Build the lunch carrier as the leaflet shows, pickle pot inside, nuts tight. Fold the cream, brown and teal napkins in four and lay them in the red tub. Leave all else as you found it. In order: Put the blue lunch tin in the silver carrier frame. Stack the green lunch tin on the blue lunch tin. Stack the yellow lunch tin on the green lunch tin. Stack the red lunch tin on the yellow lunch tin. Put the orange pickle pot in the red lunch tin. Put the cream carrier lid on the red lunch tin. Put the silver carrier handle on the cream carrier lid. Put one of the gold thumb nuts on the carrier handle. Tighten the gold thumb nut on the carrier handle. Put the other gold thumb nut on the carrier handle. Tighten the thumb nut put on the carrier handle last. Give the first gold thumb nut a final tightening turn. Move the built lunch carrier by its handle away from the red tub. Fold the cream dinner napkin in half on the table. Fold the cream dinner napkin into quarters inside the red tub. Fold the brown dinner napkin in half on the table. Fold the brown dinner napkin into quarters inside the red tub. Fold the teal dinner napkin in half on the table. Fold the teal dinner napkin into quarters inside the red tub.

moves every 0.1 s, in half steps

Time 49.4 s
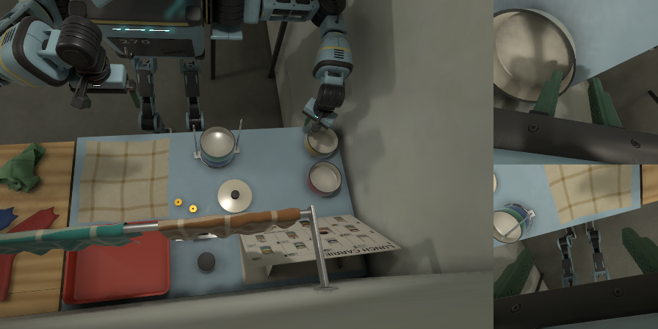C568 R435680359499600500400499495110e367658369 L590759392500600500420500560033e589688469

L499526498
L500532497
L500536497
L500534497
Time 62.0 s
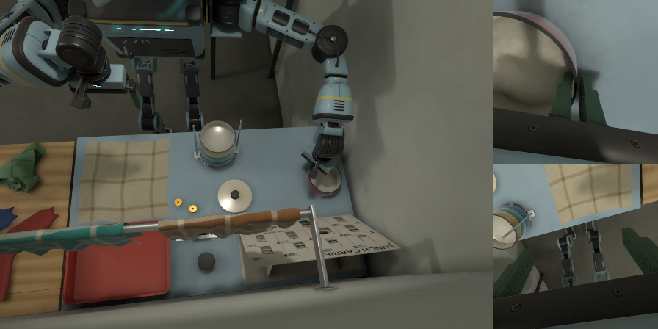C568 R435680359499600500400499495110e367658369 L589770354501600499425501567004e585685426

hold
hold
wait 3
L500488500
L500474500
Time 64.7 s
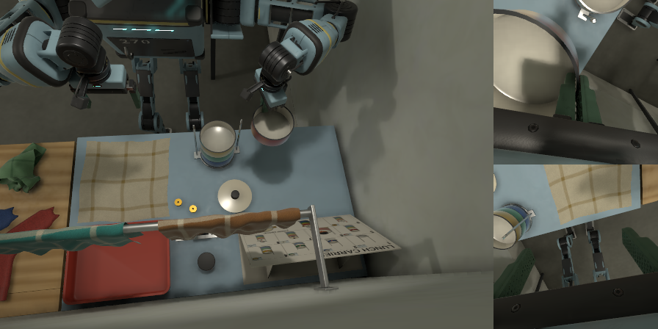C568 R435680359499600500400499494110e367658369 L533704378500600500464500593004e586667432

L408492517500514500500
L407492515500514503500
L408494517500514503500e465462446
L411496517498514501500e458460444
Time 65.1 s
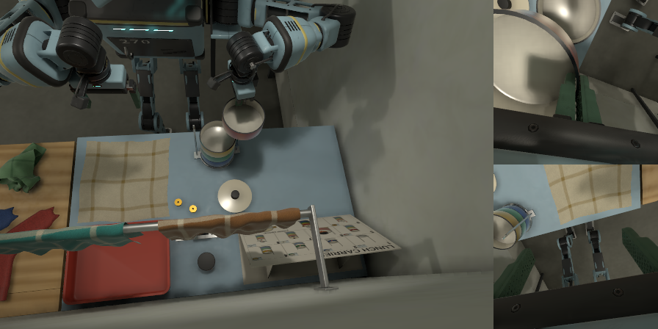C568 R435680359499600500400499495110e367658369 L513702382500600500475500597004e580659420

L423504516500512500500e460470447
L439512510501508502500e469482458
L464526506498506501500e478496472
L483538504498504501500e489508483
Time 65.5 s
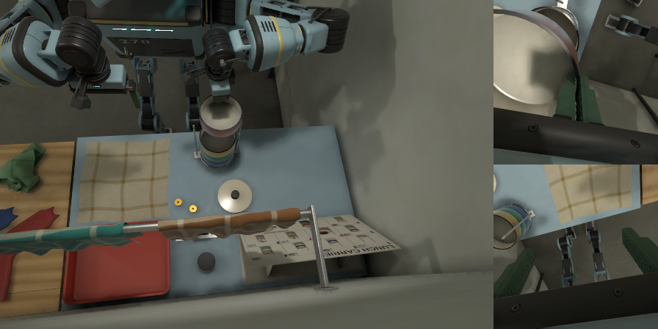C568 R435680359499600500400499495110e367658369 L500705384500600500482500598004e573655411

L493552501e498520488
L497562500e502526490
L500568500e502530490
L500568500e502528490
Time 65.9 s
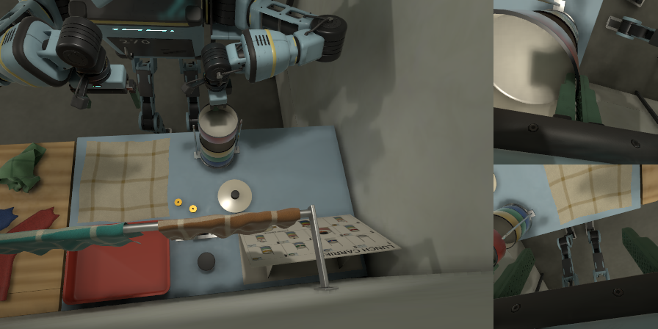C568 R435680359499600500400499495110e367659369 L499718384500600500482500598004e573660408

L500558500
L500546500
L500534500
L500522500
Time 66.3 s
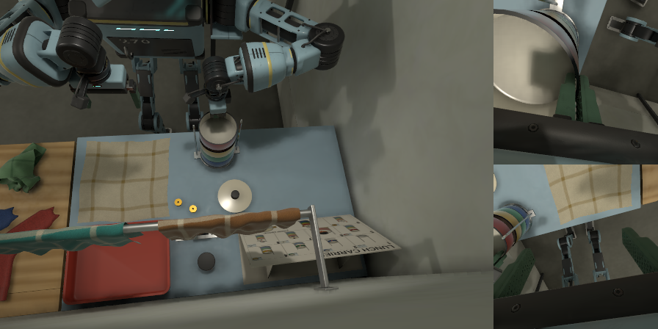C568 R435680359499600500400499494110e367658369 L499729384500600500482500598004e573665406

L500510500
hold
hold
L501502502
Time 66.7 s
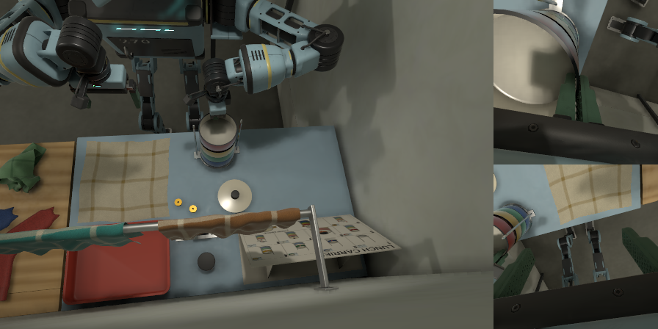C568 R435680359499600500400499495110e367658369 L499731384500600500482500598004e573666406

L501504502
L500508500499498498500
L500508500
L500508500
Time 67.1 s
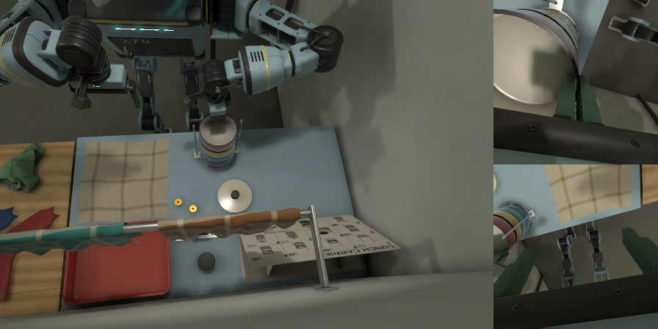C568 R435680359499600500400499495110e367658369 L499732385500600500482500598004e573667406

L500508500
L500508500
L500506500
hold
L500502500
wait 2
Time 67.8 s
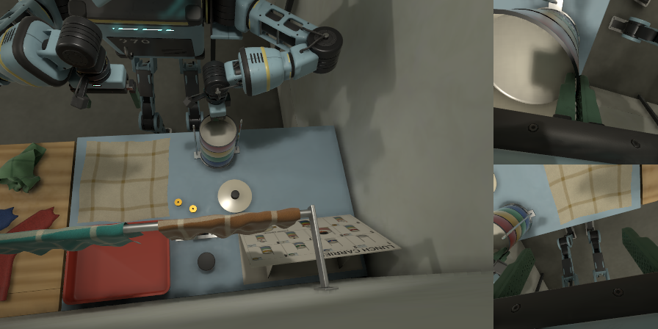C568 R435680359499600500400499494110e367658369 L499734385500600500482500598004e573668405

L500502500500500500530
hold
hold
hold
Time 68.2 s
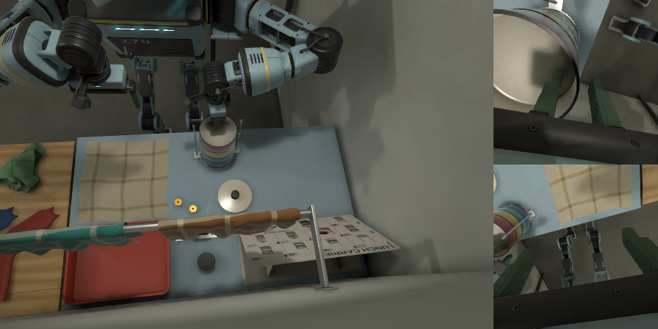C568 R435680359499600500400499495110e367658369 L499734385500600500482500598034e573668405

hold
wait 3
L500492500
L500482500
L500470500
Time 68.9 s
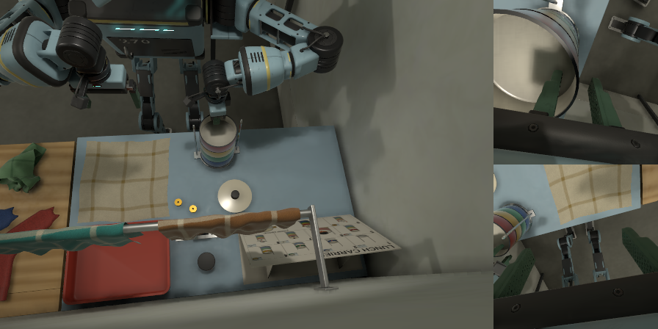C568 R435680359499600500400499494110e367658369 L499732385500600500482500598034e573667406

L501462502
L500456503e499474508
L499452506e500472510
L501454507e499480508
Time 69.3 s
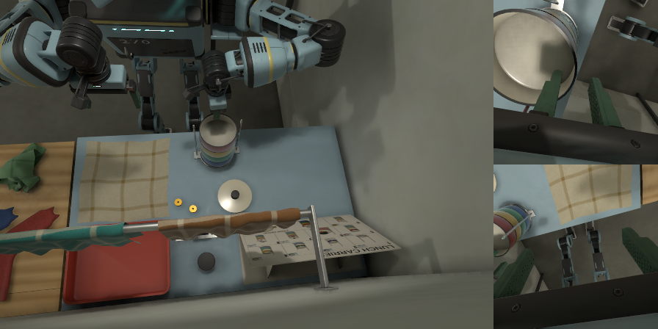C568 R435680359499600500400499495110e367659369 L499723385500600500482501598034e573662407

L499458508e502482509
L501470507e501486507
L499478506e499486506
L500488503
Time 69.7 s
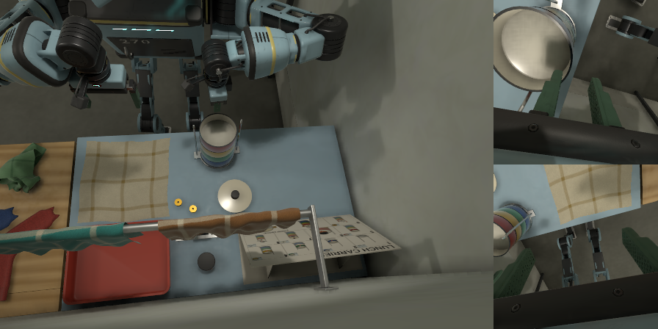C568 R435679359499600500400499494110e367658369 L499716387500600499482501598034e573659409

hold
hold
hold
B501498506
B503495517
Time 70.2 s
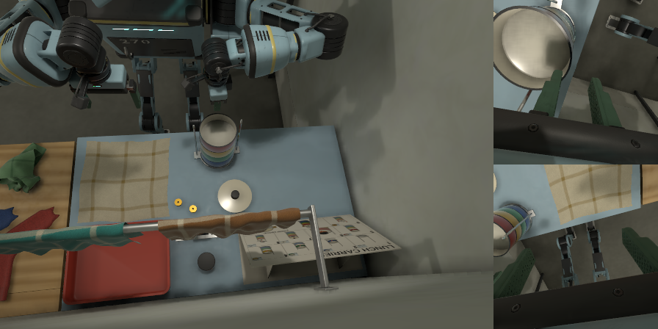C568 R435680359499600500400499494110e367658368 L499715387500600500481500598034e573659410

B506491530
B508487542
B510484552
B511482560
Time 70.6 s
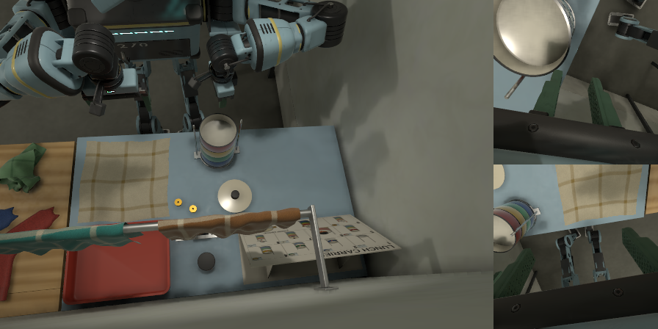C568 R444680355499600500402499482110e375658356 L503715391500600500469500595034e574659422

B513480567
B514478572
B515477576
B515477577
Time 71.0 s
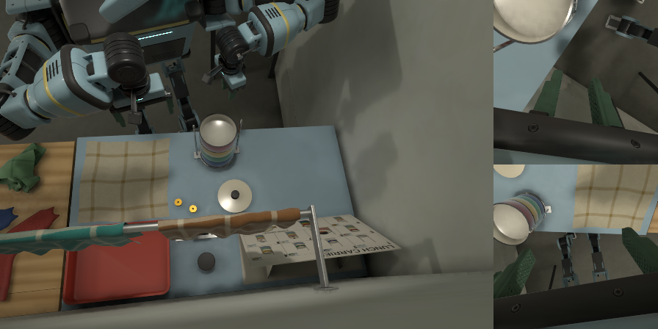C568 R459680351499600499408499461110e392658337 L509715399500600500450500586034e572659445

B515478575
B515479572
B513480567
B511482560
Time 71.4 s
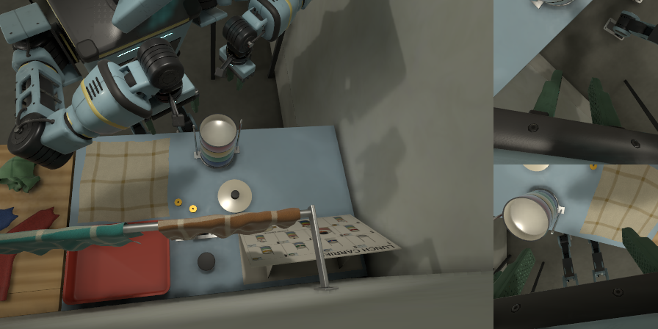C568 R476680350499600499419499442110e413658322 L514715408500600500432500573034e565659466

B510485551
B508488541
B505491529
B503495517
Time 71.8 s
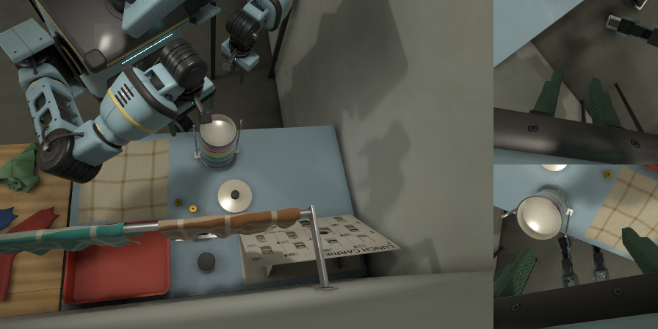C568 R485680351499600499427499432110e427658315 L516715413500600500423500564034e559659478

hold
hold
hold
hold
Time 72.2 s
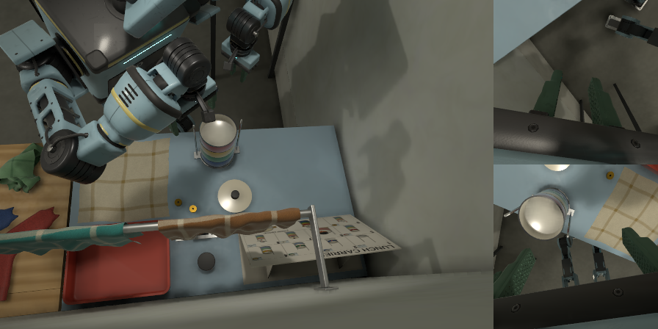C568 R486680352500600499428499431110e428658315 L516715414500600500422500563034e559659479

hold
E496500
E478500
E448501
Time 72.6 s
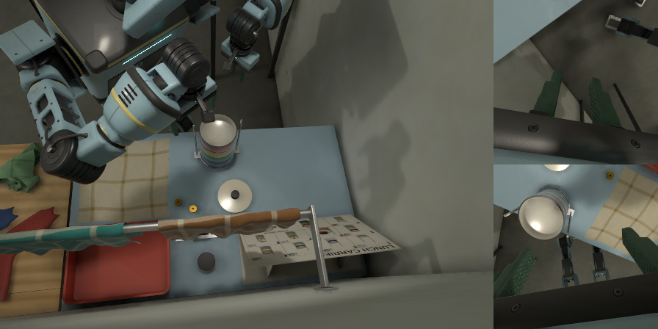C568 R486680352500600499428499431110e428658315 L516715414501600500422500563034e559659479

E414502
E385503
E369503
E368503
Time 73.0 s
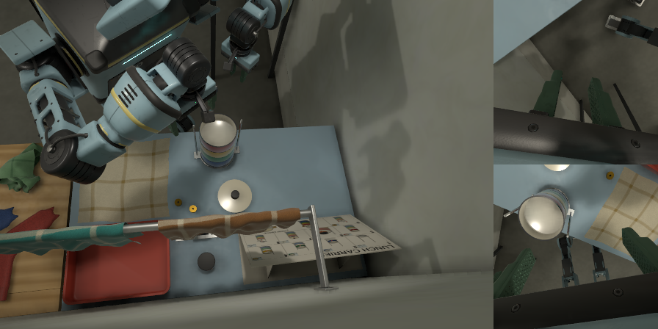C568 R486680352500600499428499431110e428658315 L516715414501600500422500563034e559659479

E382502
E409502
E445501
hold
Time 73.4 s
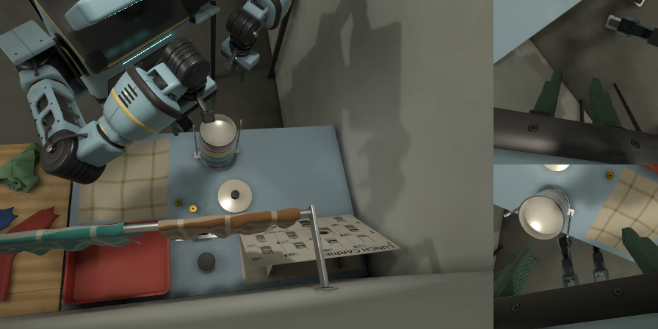C568 R486680352500600499428499431110e428658315 L516715414501600500422500563034e559659479

hold
hold
hold
hold
hold
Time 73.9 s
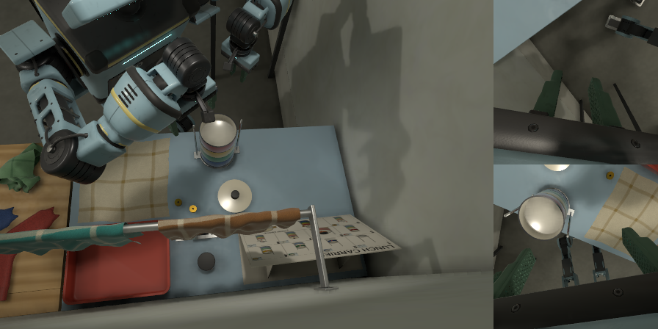C568 R486680352500600499428499431110e428658315 L516715414501600500422500563034e559659479

R498514493498500499500e485496493
R495530483497500498497e470492486
R491546473497502495500e457492481
R487560464495502493500e445494476
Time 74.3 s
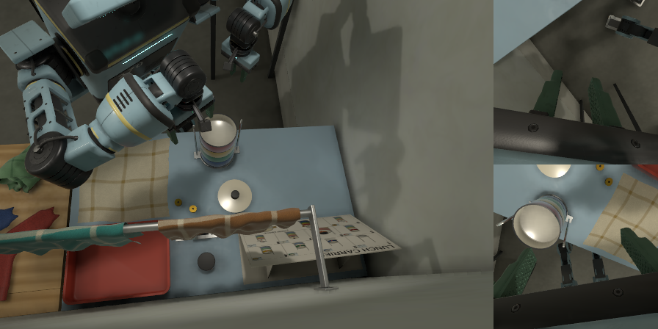C568 R485688347502600497427499432107e422657312 L516715414500600500422500563034e559658479

R485572458492502494500e443496478
R486576453492502491495e445510476
R486578453492502491500
R485578452493500492497
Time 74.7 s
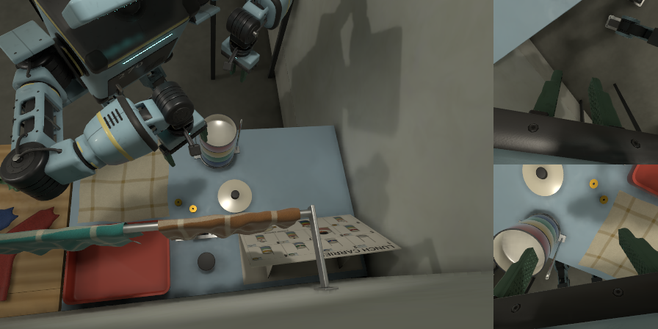C568 R481704337508599491426500432099e411660307 L516715414501600500422500563034e559659479

R486578450491500493500
R489576450489502491496
R493574448490502490500
R495574442490502490496
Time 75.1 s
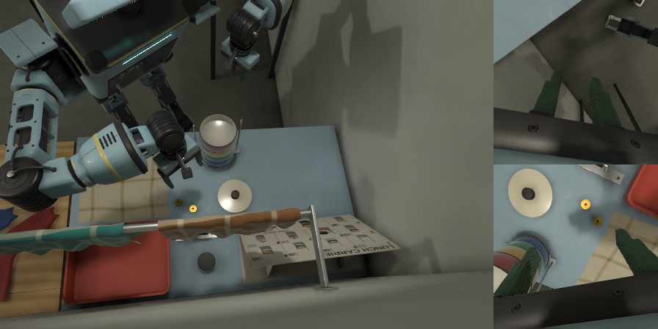C568 R479721326515598484426500433091e402670303 L516715414501600500422500563034e559659479

R497572439489502488500
R499568440487502490500e465530493
R503566438489502491500
R510560433492502494497
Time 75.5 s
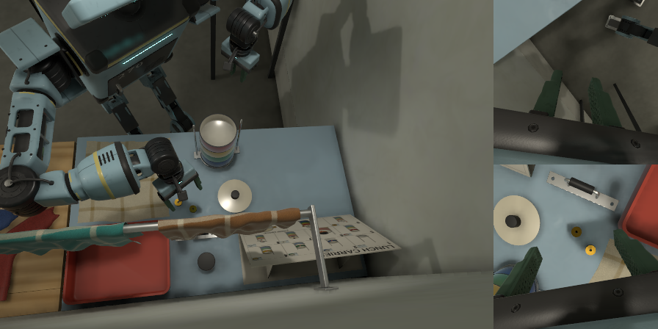C568 R479736312521595476425500434088e395678301 L516715414501600500422500563034e559659479

R515556430495500496500
R520550427498500496500
R523548426
R526546426
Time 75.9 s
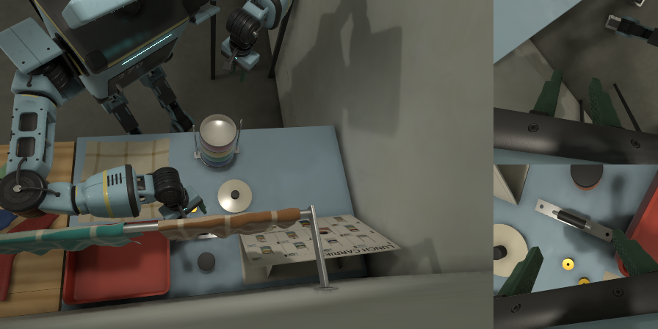C568 R484747296523594475425500434088e395684301 L516715414501600500422500563034e559659479

R526544429
R526540432
R525534436
R526528442
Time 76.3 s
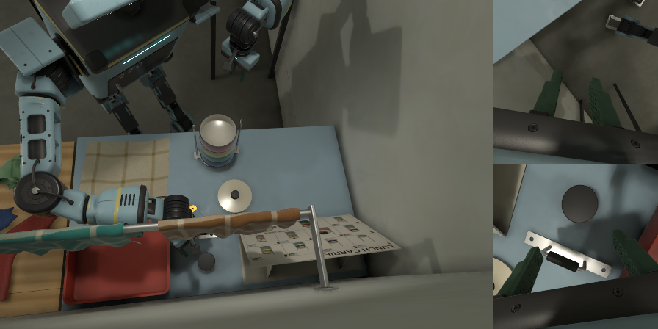C568 R489756282522594475425500434088e401689302 L516715414501600500422500563034e559658479

R524526447
R522522453
R517518465
R512510476
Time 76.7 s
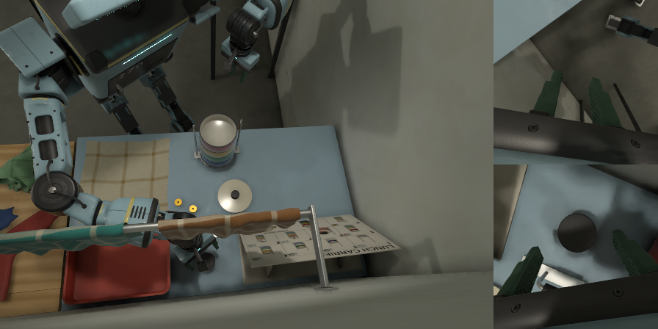C568 R494761273522594475425500434088e408692304 L516715414501600500422500563034e559658479

R506504487
hold
hold
R501506498
R502514497500502500497
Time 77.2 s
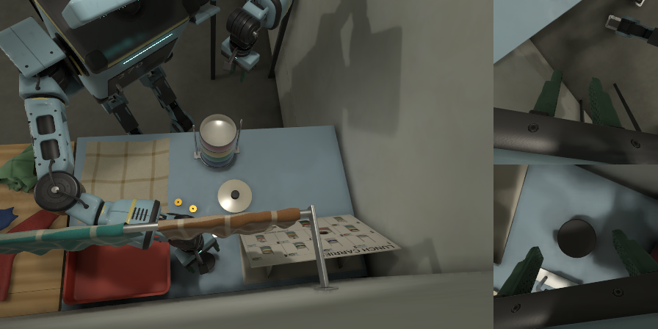C568 R494761271523594475425500434088e409693304 L516715414501600500422500563034e559658479

R502522497500502500497
R504528495
R507532495
R507534495498500499500
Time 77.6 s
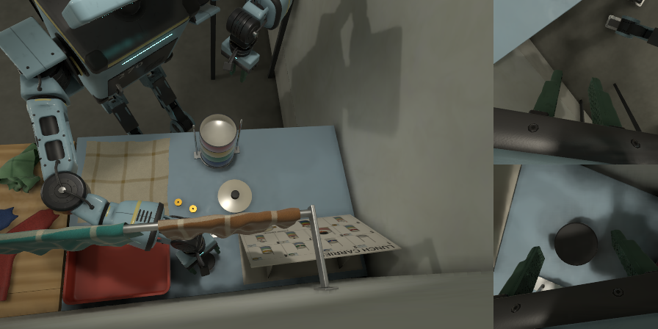C568 R495766271522594475425500434085e412696306 L516715414501600500422500563034e559659479

R504534495
R504528495500500500497
R502522497
R504516498
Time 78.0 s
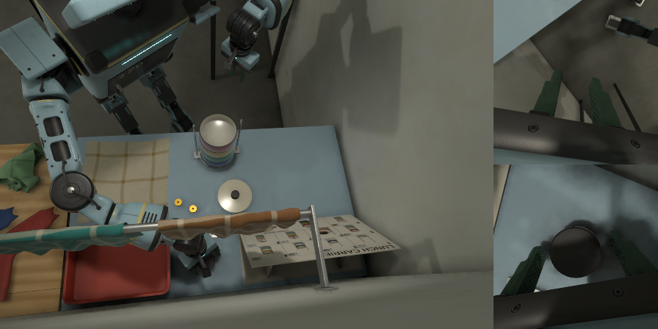C568 R496774270523594474425500434082e414699307 L516715414501600500422500563034e559659479

R501508498
hold
R500500500498500499495
hold
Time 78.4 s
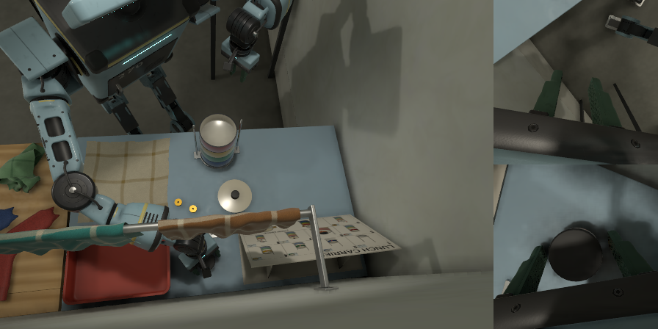C568 R496775269523594474425500434077e414700307 L516715414501600500422500563034e559659479

R500500500500500500495
hold
R500500500500500500495
hold
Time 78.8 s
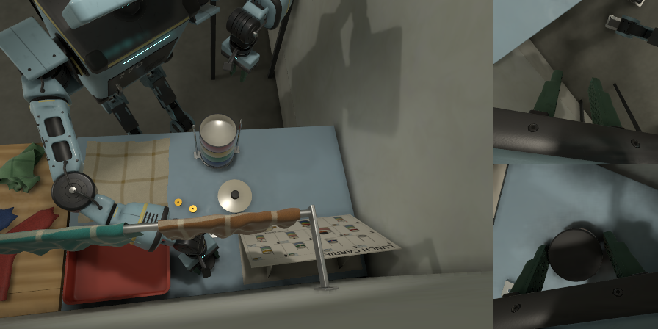C568 R496775269523594474425500434067e414700307 L516715414501600500422500563034e559659479

R500500500500500500495
hold
R500500500500500500495
hold
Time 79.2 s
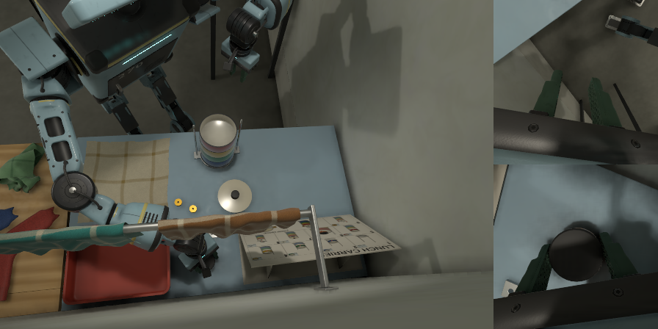C568 R496775269523594474425500434058e414700307 L516715414501600500422500563034e559659479

R500500500500500500495
hold
R500500500500500500495
hold
R500500500500500500505
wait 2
R500490500
R500480500
